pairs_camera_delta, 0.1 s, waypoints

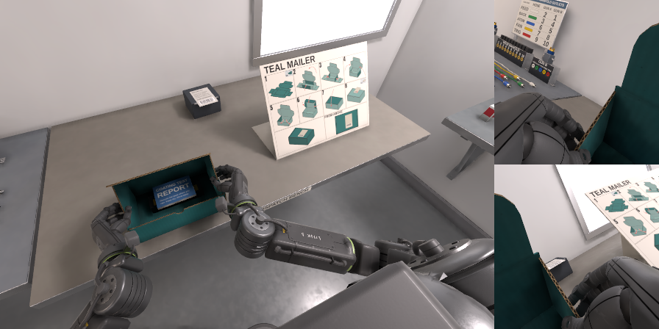R -82 31 589, -78 -14 61, 48 -75 45, 9, tips 12 32 103, 18 56 106, 3 52 105, -10 51 101, -24 49 92. L -283 103 530, 9 -45 89, 98 21 1, 3, tips 12 -35 103, 18 -52 106, 4 -49 105, -10 -42 101, -23 -46 92. Base. Camera 581, 0 -66 -75

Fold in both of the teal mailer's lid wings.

R: position x=+26 y=+21 z=-22 rotation rx=-0.1 ry=-0.2 rz=-0.2 grip=+5 thumb thumb_x=+0 thumb_y=-6 thumb_z=+0 index index_x=+0 index_y=+0 index_z=-1 middle middle_x=+0 middle_y=+2 middle_z=+0 ring ring_x=+0 ring_y=+2 ring_z=+1 little little_x=+0 little_y=+7 little_z=+0 | L: position x=+2 y=+0 z=+1 rotation rx=-0.2 ry=+0.3 rz=+0.3 grip=-3 thumb thumb_x=+0 thumb_y=-10 thumb_z=-4 index index_x=-2 index_y=+12 index_z=-4 middle middle_x=+0 middle_y=+2 middle_z=-1 ring ring_x=+0 ring_y=-1 ring_z=+0 little little_x=+0 little_y=+0 little_z=+0 | base forward=+0 left=+0 turn_left=+0.0
